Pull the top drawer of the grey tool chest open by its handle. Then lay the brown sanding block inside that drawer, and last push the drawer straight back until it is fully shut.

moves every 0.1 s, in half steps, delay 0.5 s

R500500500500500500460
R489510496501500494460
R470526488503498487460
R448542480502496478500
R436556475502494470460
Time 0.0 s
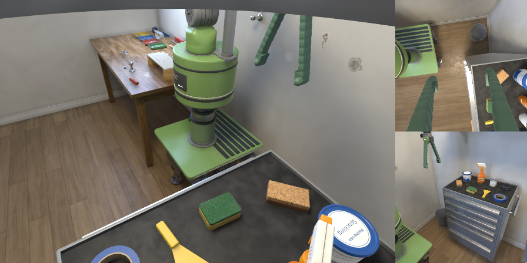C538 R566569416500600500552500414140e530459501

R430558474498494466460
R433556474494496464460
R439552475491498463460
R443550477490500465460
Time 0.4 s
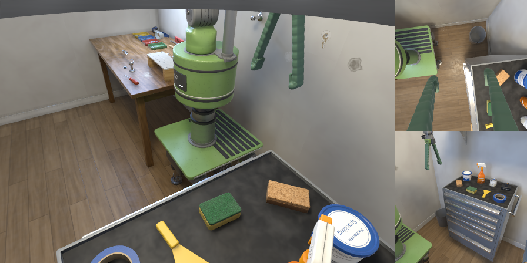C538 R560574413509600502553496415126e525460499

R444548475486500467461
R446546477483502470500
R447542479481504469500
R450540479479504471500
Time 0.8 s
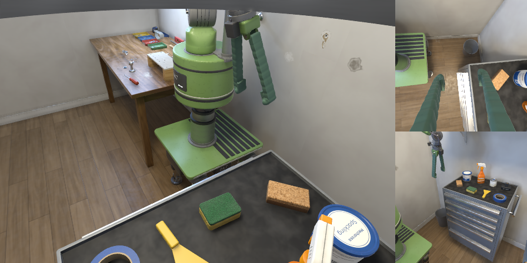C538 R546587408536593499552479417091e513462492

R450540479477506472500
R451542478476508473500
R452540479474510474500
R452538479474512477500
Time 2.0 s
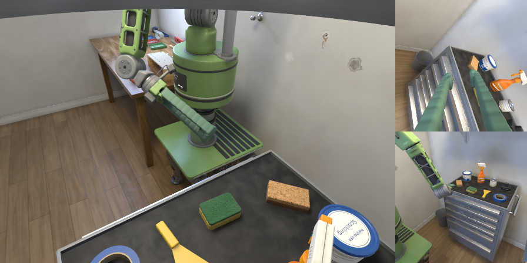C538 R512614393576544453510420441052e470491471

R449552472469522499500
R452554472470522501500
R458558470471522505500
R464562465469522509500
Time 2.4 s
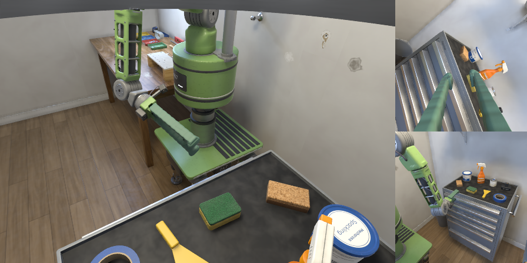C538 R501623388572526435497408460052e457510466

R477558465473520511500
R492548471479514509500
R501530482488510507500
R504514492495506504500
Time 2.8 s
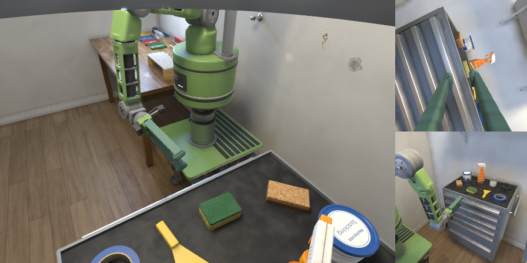C538 R490635382561510421494402483052e451532462

hold
R500500500
hold
R507500487
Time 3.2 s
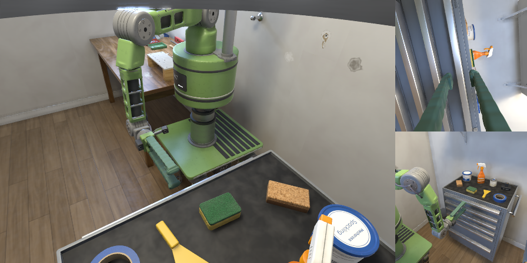C538 R487646376552500415499400500052e452550459

R519500469
R528502455
R530502451
R528500455
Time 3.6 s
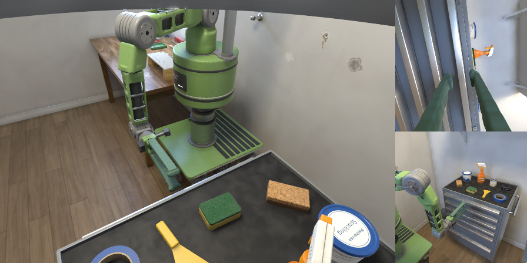C538 R488646376551500414500400500052e453550459

R524500463
R516502475
R507500489
hold
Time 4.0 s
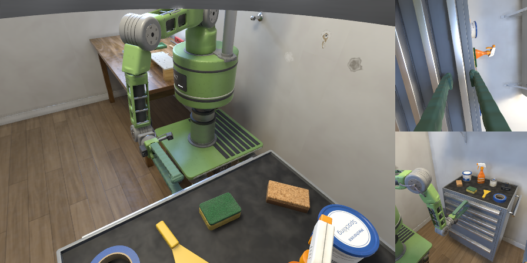C538 R493646367552500414500400500052e459552455

hold
R500500500500500500460
R500500500500500500460
R500500500500500500460
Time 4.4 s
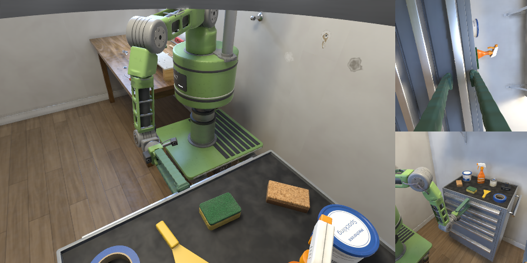C538 R496646361552500414500400500052e464552453

hold
hold
R500500500500500500460
R500500500500500500462
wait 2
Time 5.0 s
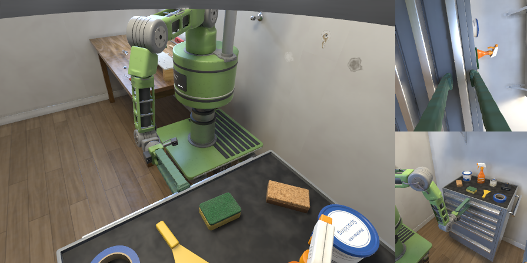C538 R496646362551500414500400500049e464552453

hold
hold
hold
hold
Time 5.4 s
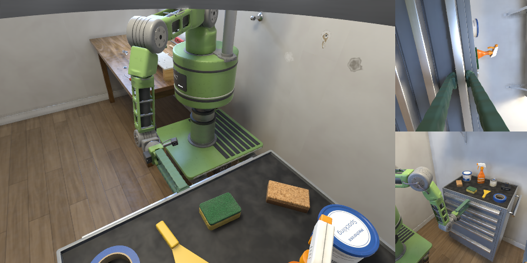C538 R496646361552500414500400500022e464552453

R495504507
R490504516
R483504527
R478504536
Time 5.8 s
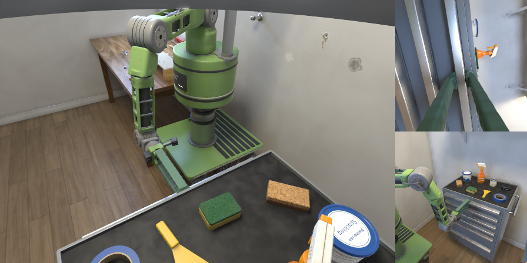C538 R496646361552500414500400500021e464552453

R467504552
R459504564
R457504571
R454504573
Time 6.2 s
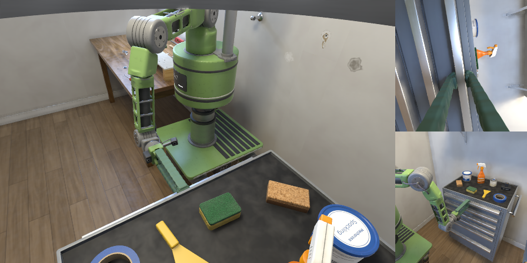C538 R496646362552499414500400500021e463552453

R452504577
R450504581
R450504581
R450504579
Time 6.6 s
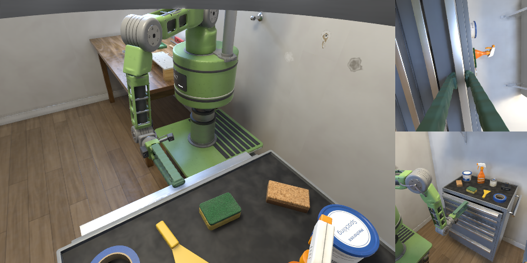C538 R490646372552499414499400501021e454551458

R450504579
R450504579
R449504580
R450504579
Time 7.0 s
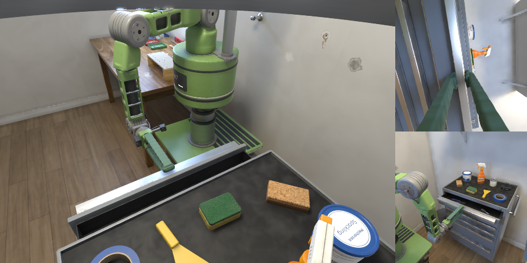C538 R480646389552499414499400501021e441551468

R452504577
R453504576
R460504565
R468504549
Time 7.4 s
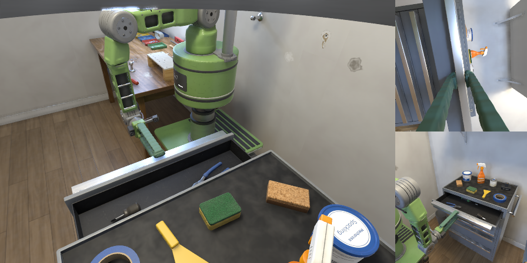C538 R470646405552499415499400501021e429550481

R480504529
R490504513
hold
hold
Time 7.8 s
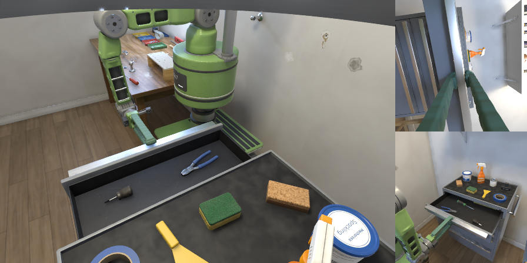C538 R460646421552499415499400501021e419550495

R497504503504502502540
R495504504504502502540
R495504504504502502540
R493504508504502502540
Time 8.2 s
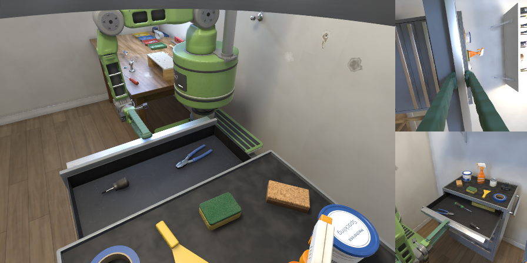C538 R457646427552499415499400501021e417551499

R483504524504502502540
R477498539501500502540
R477482542500498503540
R482466535501494507540
R493440526497486515539
R501420520495480522500
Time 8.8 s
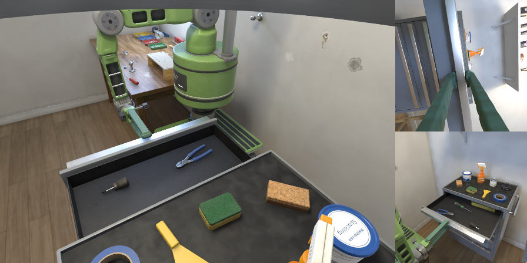C538 R455646429552500414500400500030e416550501

R508410514493476526500
R515408509491474528500
R529416495491474528500
R545426479493474526500
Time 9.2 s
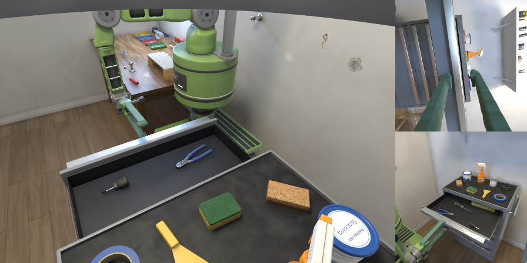C538 R452639437555502417506400501065e413541508

R561446464493474526500
R572468452493474526500
R576486444493474526500
R576496441493474526500
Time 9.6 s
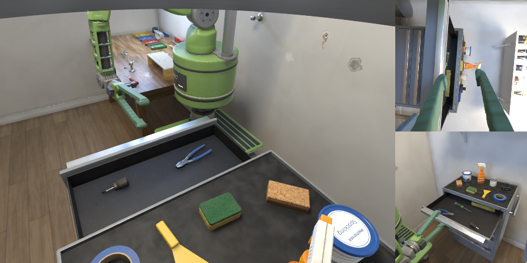C538 R455619438568511427526404509086e420516507

R574498443491476528500
R574500443491478528500
R574500443493478526500
R574500443493476526500
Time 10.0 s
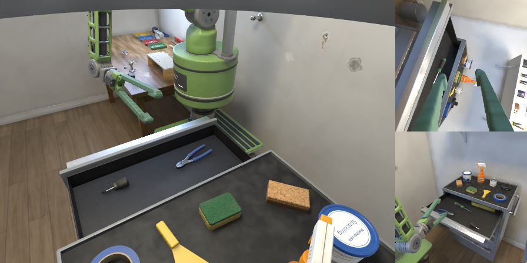C538 R470611429577524441542412520086e434501496

R574498443491476528500
R574498443491478528500
R576498444493478526500
R574500443494478528500
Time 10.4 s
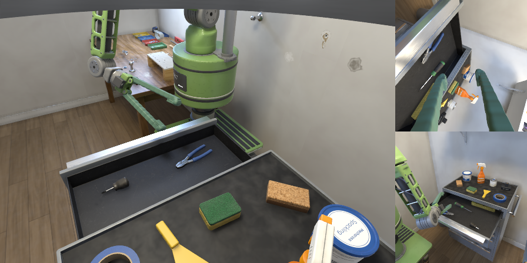C538 R487611416581537454554423533086e449494484

R573500441493476529500
R574498443491476528500
R574500443491478528500
R572500442491478528500
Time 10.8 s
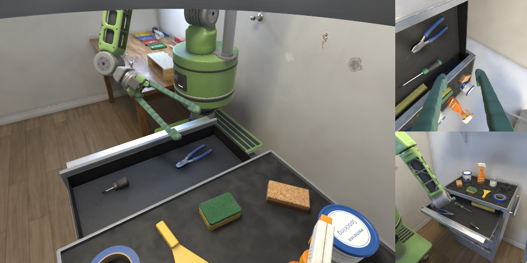C538 R503611403579551466561437548086e466488476

R573498441491478528500
R573498441493478526500
R573498441493478526500
R573500441491478528500
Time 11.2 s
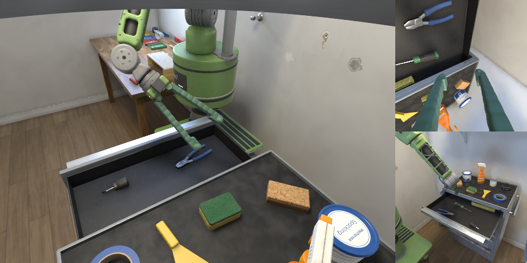C538 R519611390572566478562453563086e482485470

R574500443491476528500
R573502441491476528500
R573506441491478528500
R573508441490478526500
